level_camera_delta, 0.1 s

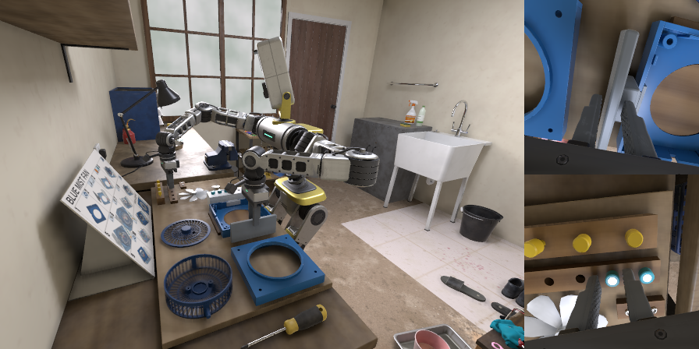R -401 462 1034, 0 100 0, -52 0 85, 26. L -13 427 696, 1 100 1, -40 0 92, 24. Base. Camera 514, 1 36 93, 100 -3 0

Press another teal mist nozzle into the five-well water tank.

R500506500499500501500 L500500500500500500500 B500500500
